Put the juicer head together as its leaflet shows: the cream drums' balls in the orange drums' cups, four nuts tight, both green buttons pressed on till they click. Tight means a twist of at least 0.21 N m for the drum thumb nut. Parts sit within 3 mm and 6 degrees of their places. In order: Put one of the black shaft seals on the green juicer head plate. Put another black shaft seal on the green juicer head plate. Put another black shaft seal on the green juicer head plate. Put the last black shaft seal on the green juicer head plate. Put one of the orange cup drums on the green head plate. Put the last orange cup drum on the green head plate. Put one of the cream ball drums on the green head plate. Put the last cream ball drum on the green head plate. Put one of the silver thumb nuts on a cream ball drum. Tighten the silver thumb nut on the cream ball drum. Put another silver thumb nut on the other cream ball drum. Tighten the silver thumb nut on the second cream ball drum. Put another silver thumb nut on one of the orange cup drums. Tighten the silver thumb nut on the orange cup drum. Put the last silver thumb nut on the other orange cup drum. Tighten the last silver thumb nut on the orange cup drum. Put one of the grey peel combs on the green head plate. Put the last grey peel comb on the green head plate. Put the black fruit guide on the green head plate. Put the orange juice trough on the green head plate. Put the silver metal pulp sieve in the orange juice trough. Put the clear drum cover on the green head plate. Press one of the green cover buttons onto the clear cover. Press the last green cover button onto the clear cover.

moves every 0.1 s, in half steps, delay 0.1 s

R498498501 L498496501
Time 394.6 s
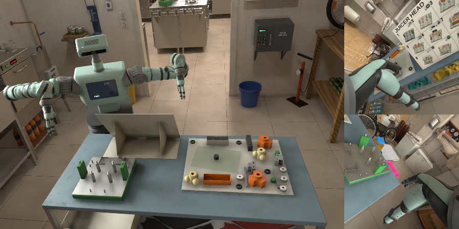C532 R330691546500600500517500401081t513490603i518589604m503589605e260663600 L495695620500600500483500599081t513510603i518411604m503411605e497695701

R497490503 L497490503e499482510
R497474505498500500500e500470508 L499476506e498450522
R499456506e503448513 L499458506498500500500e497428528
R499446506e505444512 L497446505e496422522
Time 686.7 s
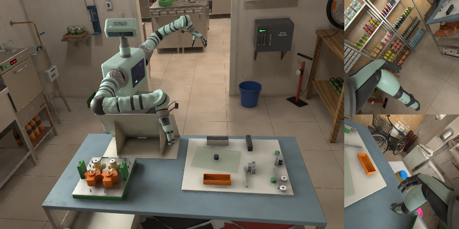C532 R481701516501600500519500402038t512514604i520565605m505565605e399660539 L537670754500600500406500535081t513510603i518411604m503411605e457657801

B566522484
B567522484
B567522484
B567522484
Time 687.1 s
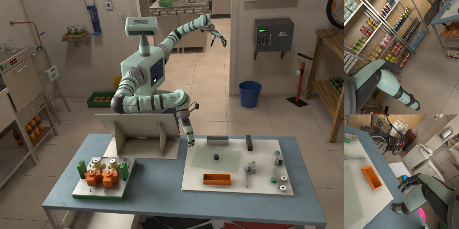C532 R504701511501600500514500401038t512514604i520565605m505565605e422660539 L572670747500600500408500539081t513510603i518411604m503411605e493657797

B567522484
B566522484
B564522485
B561521485
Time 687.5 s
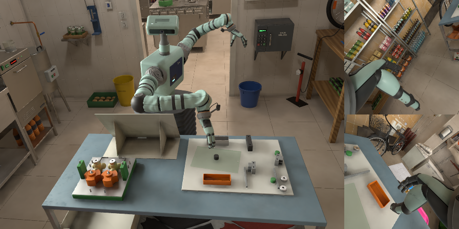C532 R527701505501600500509500400038t512514604i520565605m505565605e447660537 L606670737500600500410500544081t513510603i518411604m503411605e530657792

B557519486
B554517487
R494498499500500500500 B549516488
B543515490
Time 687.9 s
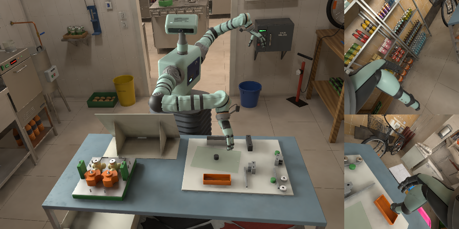C532 R546701500500600500505500400038t512514604i520565605m505565605e467660535 L635670728500600500412500547081t513510603i518411604m503411605e562657785

R494496501 B538513491
B532511492
B525509494
B518506496
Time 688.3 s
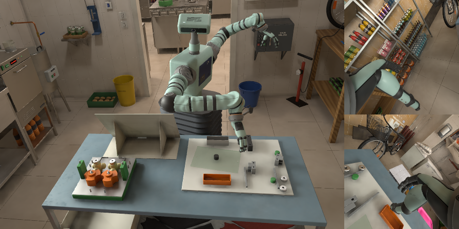C532 R559701496500600500503500400038t512514604i520565605m505565605e481660533 L653670722500600500413500550081t513510603i518411604m503411605e583657781

B512504497
hold
hold
hold
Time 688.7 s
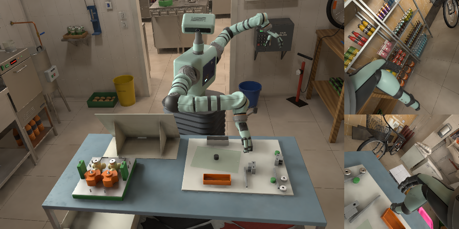C532 R562701495500600500502500400038t512514604i520565605m505565605e486659532 L658670720500600500414500550081t513510603i518411604m503411605e590657779

hold
hold
hold
hold
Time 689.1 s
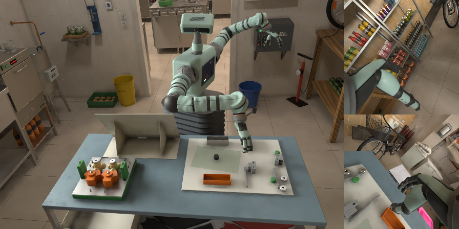C532 R561701495500600500502500400038t512514604i520565605m505565605e486660532 L657670720500600500414500550081t513510603i518411604m503411605e590657779

hold
hold
hold
R518510499500498500500
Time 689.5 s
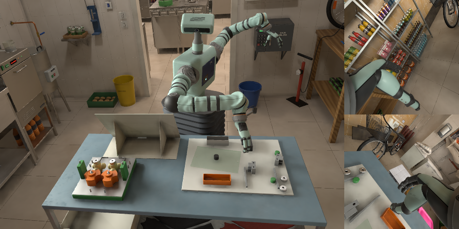C532 R561701495500600500502500400038t512514604i520565605m505565605e486660532 L657670720500600500414500550081t513510603i518411604m503411605e590657779

R542522494500496500500e539512493
R559532491500494500500e553510492
R569538489500492500500e564512494
R577546487500490498500e572520495
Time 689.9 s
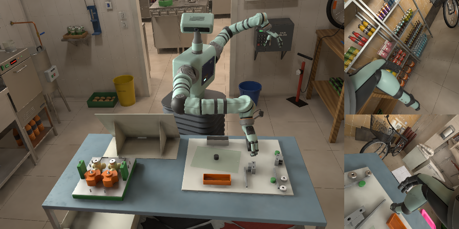C532 R571707493500600500505500400038t512514604i520565605m505565605e494662531 L657670720500600500414500550081t513510603i518411604m503411605e590656779

R581544487498490498500e577512500
R581548489498490498500e582518505
R581540489500490498500e583516511
R575544490500492498500e583522517
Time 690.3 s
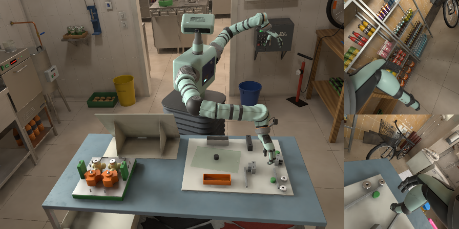C532 R589718490500600501513501401038t512514604i520565605m505565605e511665531 L658669720500600500414500550081t513510603i518411604m503411605e590657779

R569542489498492498500e577522522
R557536491498492498500e567522522
R546534493498494498500
R531528494
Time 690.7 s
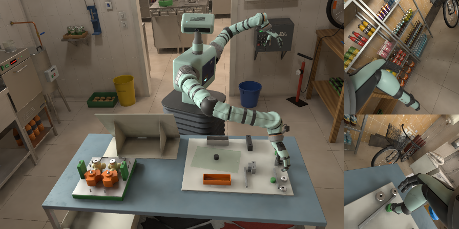C532 R602726488499600501518501402038t512514604i520565605m505565605e528670535 L658670720500600500414500550081t513510603i518411604m503411605e590657779

R518522497500498498500
R506514499500498498500
R500506500
R498502500
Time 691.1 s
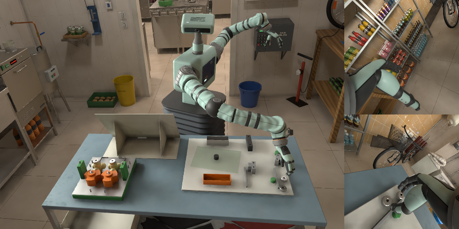C532 R608732487500600500520501402038t512514604i520565605m505565605e534674538 L658670720500600500414500550081t513510603i518411604m503411605e590657779

hold
hold
hold
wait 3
R496518499
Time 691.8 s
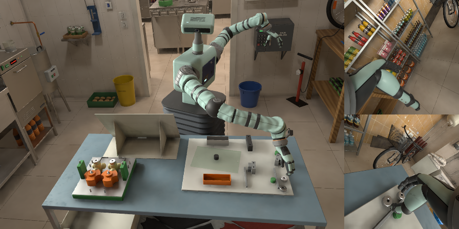C532 R608732487500600500520500402038t512514604i520565605m505565605e534674538 L658670720500600500414500550081t513510603i518411604m503411605e590657779

R494538499
R496548501
R498548500e515520513
R496538501
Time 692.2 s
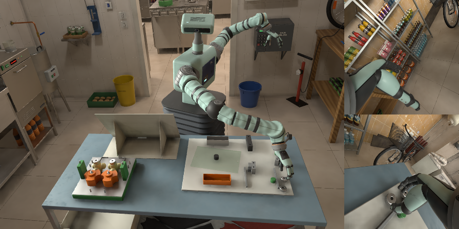C532 R607740487500600500520500402038t512514604i520565605m505565605e536678540 L657670720500600500414500550081t513510603i518411604m503411605e590657779

R496522501
R498510500
hold
hold
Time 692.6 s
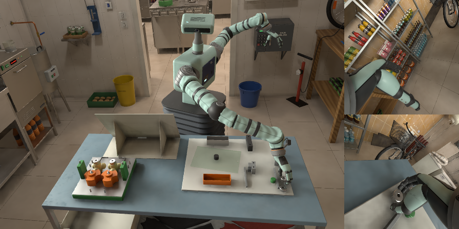C532 R607746487500600500520500402038t512514604i520565605m505565605e537681541 L658670720500600500414500550081t513510603i518411604m503411605e590657779

Rt501503500i500497500m500497500
Rt501505500i500495500m500495500
Rm500495500
Rt500504500i500495500m500495500
Rt500503500i500495500m500495500
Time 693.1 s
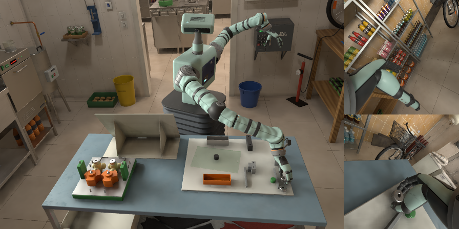C532 R607746487500600500520500402031t513518604i520561605m505561605e538681541 L658670720500600500414500550081t513510603i518411604m503411605e590657779

Rt500503500m500495500
Rt500503500m500495500
Rt500498500i499501500m500497500
Rt500503500i499498500m500498499
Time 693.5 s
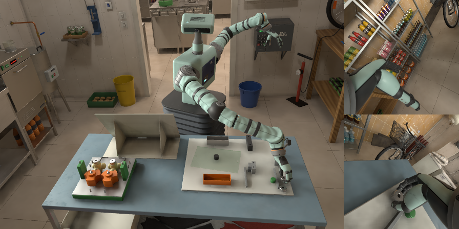C532 R607746487500600500520500402025t513520604i521558605m505556606e538681541 L658670720500600500414500550081t513510603i518411604m503411605e590657779

Rt500508498i499496499m500497498
hold
Rt500506499i500497499m500498499
R496496501t501506499
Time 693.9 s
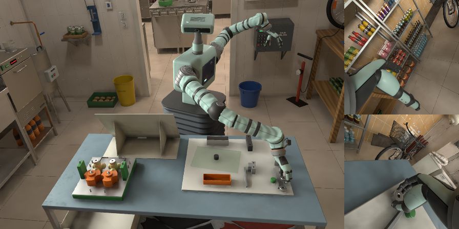C532 R607746487500600500520500402024t513520604i520557605m505556605e538681541 L658670720500600500414500550081t513510603i518411604m503411605e590657779

R496490501
R498484500t501507499i499496499m500497499
R498480502
R496476503
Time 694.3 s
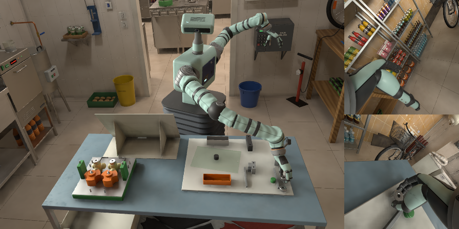C532 R607745487500600500520500402023t513520604i520557605m505556605e537680541 L658670720500600500414500550081t513510603i518411604m503411605e590657779

R496474501
R498476500
R498484500
Rt501508498i500495499m500496499
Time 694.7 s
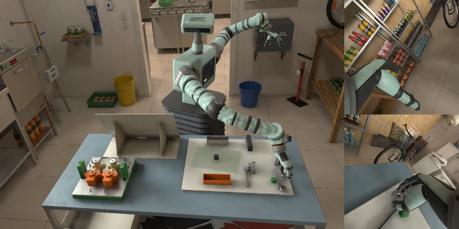C532 R607740487500600500520500402023t513520604i520557605m505556605e536677539 L657670720500600500414500550081t513510603i518411604m503411605e590657779

Rt501510498
Rt501511498i499494499m500495499
R494494499
R475480499
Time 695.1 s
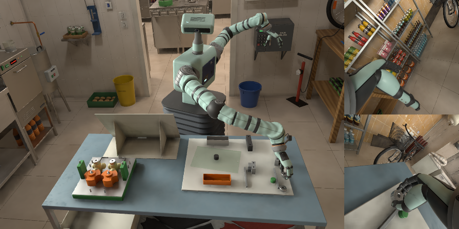C532 R607740487500600500520500402023t513521604i520557605m505556605e536677539 L658670720500600500414500550081t513510603i518411604m503411605e590657779

R452466495500504500500
R429456491500506500500
R412452488500506500500
R400452486500508500500
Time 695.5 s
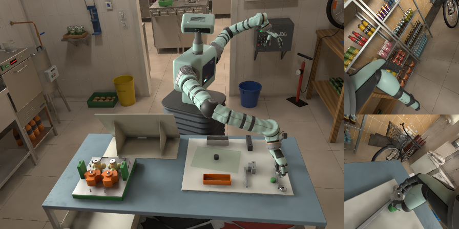C532 R601735486500600500518500402023t513521605i520557605m505555606e525671534 L658670720500600500414500550081t513510603i518411604m503411605e590657779

R396452487502508500500
R398452487502508500500
R398452487502508502500
R396452487502508502500
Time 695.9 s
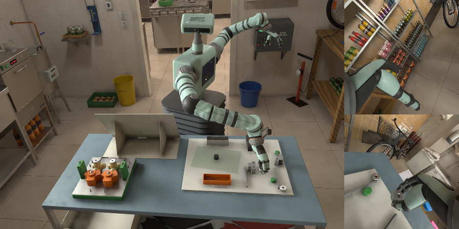C532 R577724483501600499512499401023t513521605i520557605m505555606e504662530 L657670720500600500414500550081t513510603i518411604m503411605e590657779

R396452487500508502500
R400452486500508502500
R406454487502506500500
R419460489502506500500
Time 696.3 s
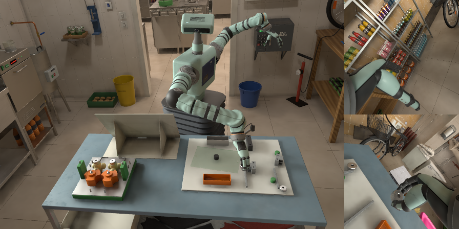C532 R555714479500600499506499400023t513521605i520557605m505555606e486653533 L657670720500600500414500550081t513510603i518411604m503411605e590657779

R431466493500506502500
R448474496500504502500
R463482497
R479488498502502500500
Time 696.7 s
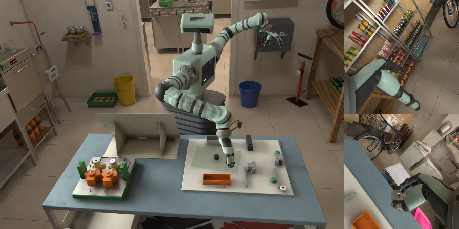C532 R540707477500600500503500400023t513521605i520557605m505555606e476647537 L657670720500600500414500550081t513510603i518411604m503411605e590657779

hold
R498496500
hold
hold
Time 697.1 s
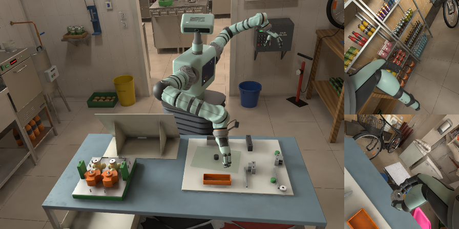C532 R538706477500600501502501400023t513521605i520557605m505555606e474646538 L657670720500600500414500550081t513510603i518411604m503411605e590657779

B493498499
B481494496
B469490494
B458487492
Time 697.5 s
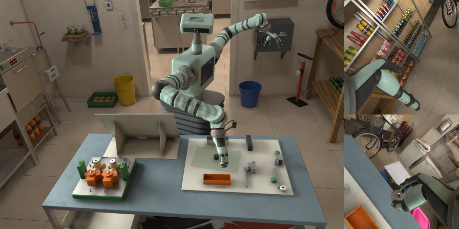C532 R535707477499600501501501400023t513521605i520557605m505555606e469645539 L656671720499600500414499551081t513510603i518411604m503411605e587657779

B449484490
B444482489
B442482489
B444483490
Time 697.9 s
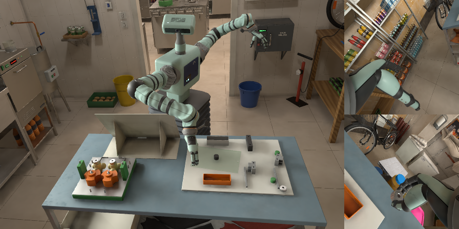C532 R501706483501600500498500400023t513521605i520557605m505555606e444645546 L630669722500600500416501554081t513510603i518411604m503411605e568658783

B449484491
B456486492
B466489493
B479493496
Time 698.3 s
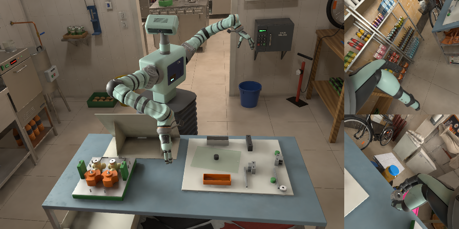C532 R477706488501600500496501400023t513521605i520557605m505555606e419646553 L611669724501600500417501556081t513510603i518411604m503411605e549657786

B491497498
B492496498
B483490496
B471484494
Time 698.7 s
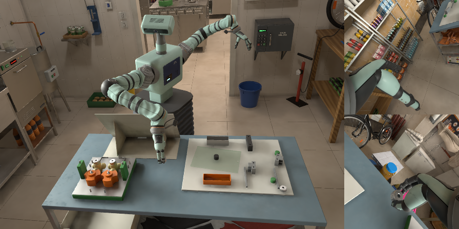C532 R469707490500600501494501400023t513521605i520557605m505555606e410646555 L607670723500600500418500557081t513510603i518411604m503411605e543657787

B461478492
B453474490
B449471489
B448470489
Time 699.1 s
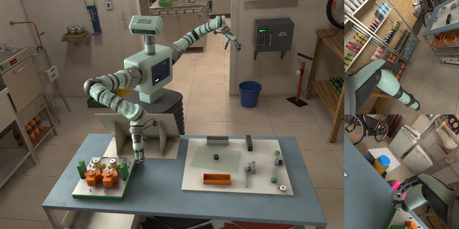C532 R446706492500600500492500400023t513521605i520557605m505555606e388645559 L588669722500600499419501558081t513510603i518411604m503411605e527658788

B450471489
B454474490
B461479492
R503494503498500501500 B471484494
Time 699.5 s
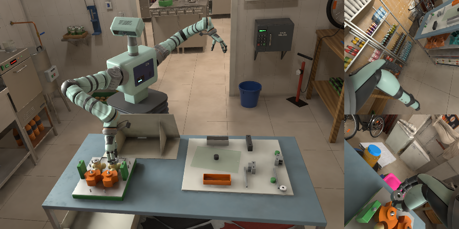C532 R412707495501600501489501401023t513521605i520557605m505555606e360646563 L562669720500600500421500561081t513510603i518411604m503411605e506657787

B482490496
hold
hold
hold
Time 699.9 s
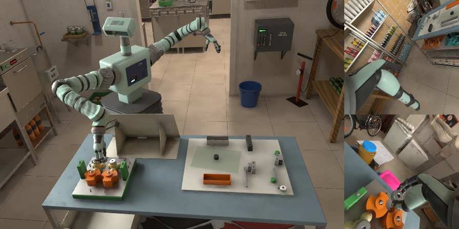C532 R402706497501600500488500401023t513521605i520557605m505555606e349646565 L554669720501600500422501562081t513510603i518411604m503411605e497657788

hold
hold
hold
E504500
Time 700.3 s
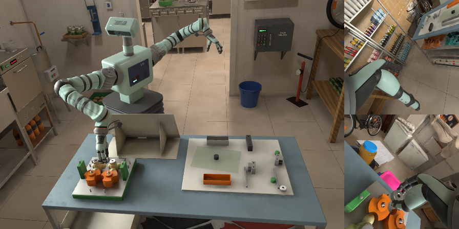C532 R403706496500600500488500401023t513521605i520557605m505555606e349646566 L556670720500600500422500562081t513510603i518411604m503411605e498657788

E524500
E555500
E585500
E600500
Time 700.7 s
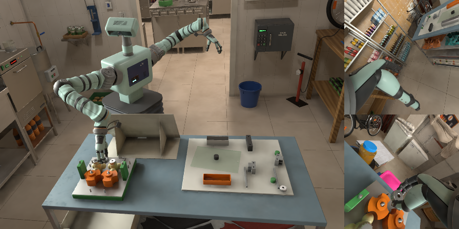C532 R403707496500600500488500401023t513521605i520557605m505555606e349646565 L556670720500600500422500562081t513510603i518411604m503411605e498657788

E594500
E568500
hold
hold
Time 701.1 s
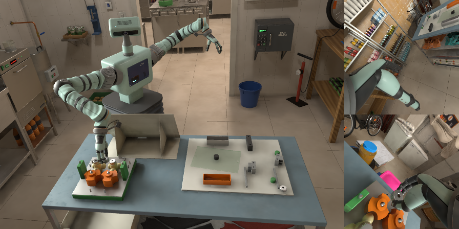C532 R403706496500600500488500401023t513521605i520557605m505555606e349646566 L556669720500600500422500562081t513510603i518411604m503411605e498657788

hold
hold
hold
hold
R498500502
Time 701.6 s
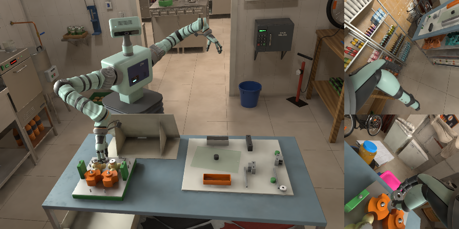C532 R403706496500600500488500401023t513521605i520557605m505555606e349646566 L556670720500600500422500562081t513510603i518411604m503411605e498657788

R495518503t500511497i500494499
R492536507
R490542506
R491542504
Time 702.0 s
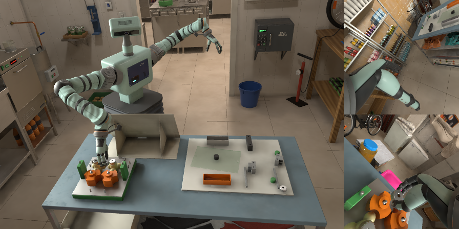C532 R402712497500600500488500401022t512521604i520557606m505556606e349647565 L556670720500600500422500562081t513510603i518411604m503411605e498657788

R493536505
R497526505500502500500
R497514503
R498504502
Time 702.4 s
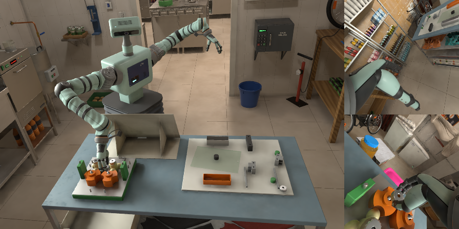C532 R401719497500600500487500401022t512521604i521557606m505556606e350649564 L556669720500600500422500562081t513510603i518411604m503411605e498657788

R500500502
R500498502
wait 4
Rt502511497
hold
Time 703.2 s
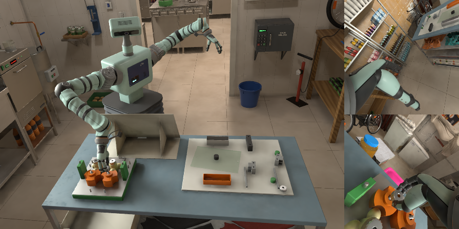C532 R401721497500600500487500401022t512521604i521557606m505556606e350649564 L556670720500600500422500562081t513510603i518411604m503411605e498657788

hold
R500498500
R502502498
R502504498
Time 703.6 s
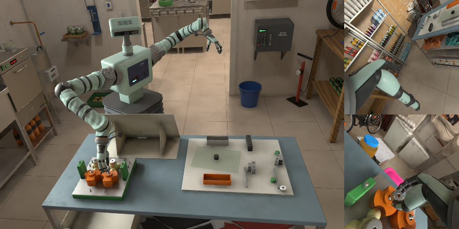C532 R401721497500600500487500401022t513521604i521557606m505556606e350649564 L556670720500600500422500562081t513510603i518411604m503411605e498657788

R502504500
R500504500
R498504502
R498506502
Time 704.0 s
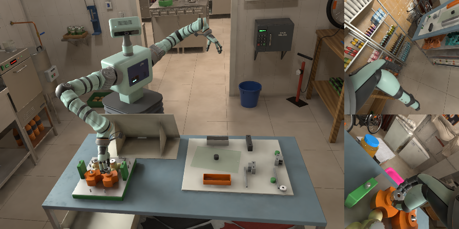C532 R402722496500600500487500401022t513521604i521557606m505556606e351650563 L556670720500600500422500562081t513510603i518411604m503411605e498657788

R498506502
R498504502
R500502502
hold
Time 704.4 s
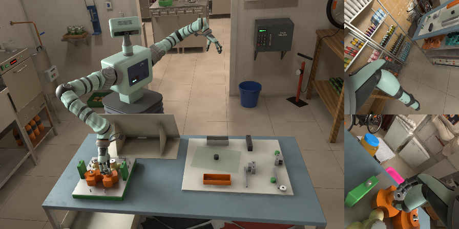C532 R402724497500600500487500401022t513521604i521557606m505555606e351651563 L556670720500600500422500562081t513510603i518411604m503411605e498657788

hold
Rt501507499i499496499m500497499
Rt500502500i500499500m500499500
Rt500499500i500501500m500501500
Rt500499500i500502500m500502500
Rt500498500i500502500m500502500
Rt500498500i500503500m500503500
Rt500497500
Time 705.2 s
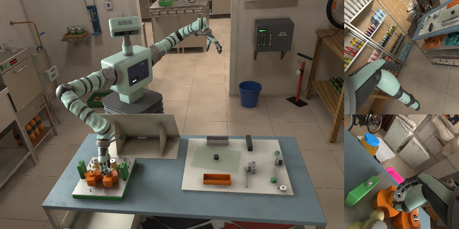C532 R402725497500600500487500401027t513519604i521559606m505558606e351651563 L556670720500600500422500562081t513510603i518411604m503411605e498657788

Rt500499500i500503500m500503500
Ri500501500
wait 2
R500500502
R507502506
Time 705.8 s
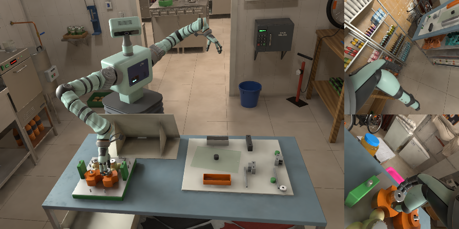C532 R402725497500600500487500401031t513517604i521562606m506561606e351651563 L556670720500600500422500562081t513510603i518411604m503411605e498657788

R526500514
R529498517
R500498510m500497499
R468496507
